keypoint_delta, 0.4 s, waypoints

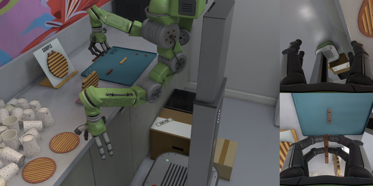R -257 786 1574, 0 100 1, 92 0 -40, 6, tips 19 -11 130, 18 11 131, -18 11 131, -18 -12 131. L -206 897 929, 0 100 0, -60 0 80, 126, tips 18 74 147, 18 -74 147, -18 -74 147, -18 74 147. Base. Camera 940, -2 56 83, 100 3 0

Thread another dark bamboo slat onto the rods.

R478461348506499496494499501t500511493i500482488m500482488r500519488 L500500500 B500500500
